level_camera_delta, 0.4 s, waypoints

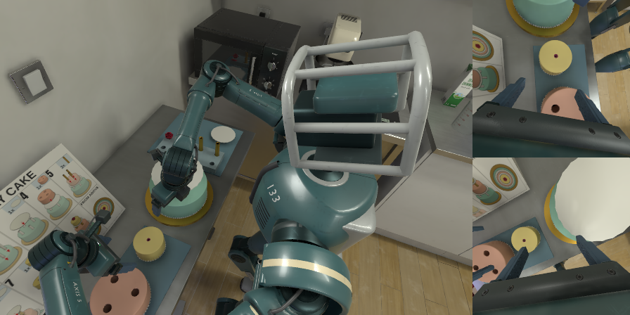R -129 644 418, -20 97 15, 55 -2 84, 95. L -245 699 275, 26 90 35, 79 1 -61, 98. Base. Camera 1642, 8 73 68, 99 -10 0

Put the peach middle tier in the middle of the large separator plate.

R490503400504436510500 L470492431480519518494 B500500500
